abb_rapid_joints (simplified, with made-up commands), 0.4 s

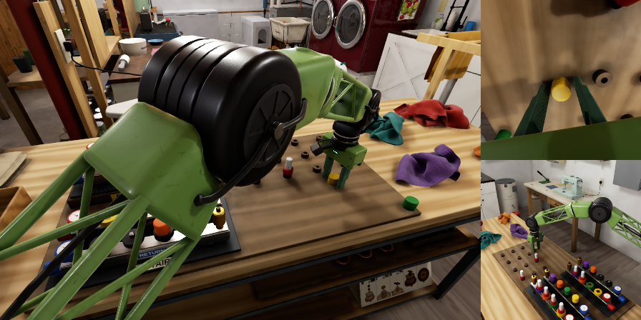R joints 12 58 55 0 67 18, 1085 -220 878, -1 1 -100, 51 86 0, 44. Torso joints 552. Base. Camera 459 -259 1367, 71 40 -59, 49 -87 0
MoveAbsJ [12.1,57.9,55.4,0.3,67.1,18.4], v10, fine, tool0;
g_MoveTo 43.9;
Set_torso [552.1];
Set_base [0.0,0.0,0.0];

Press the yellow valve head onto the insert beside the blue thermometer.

MoveAbsJ [12.1,57.9,55.5,0.2,67.0,18.4], v10, fine, tool0;
g_MoveTo 19.9;
Set_base [-0.1,0.1,0.0];
